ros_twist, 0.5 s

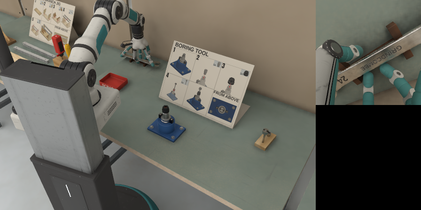R 750 89 844, 0 0 -100, 99 -16 0, 38, tips 0 -27 147, 112 -37 129, 16 23 147, -16 22 147, -111 -36 131. Base. Camera -711 -674 1864, 70 32 -64, 38 -92 -5

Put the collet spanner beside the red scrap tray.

twist: {linear: {x: 0.000, y: 0.000, z: -0.001}, angular: {x: 0.00, y: 0.00, z: 0.00}}
gripper: {position: 0.010}
thumb: {thumb_x: 0.000, thumb_y: 0.016, thumb_z: -0.004}
index: {index_x: -0.002, index_y: 0.001, index_z: 0.003}
middle: {middle_x: -0.006, middle_y: -0.010, middle_z: -0.004}
ring: {ring_x: 0.008, ring_y: -0.011, ring_z: -0.004}
little: {little_x: 0.005, little_y: 0.000, little_z: 0.004}
cmd_vel: {linear: {x: 0.000, y: 0.000}, angular: {z: 0.000}}
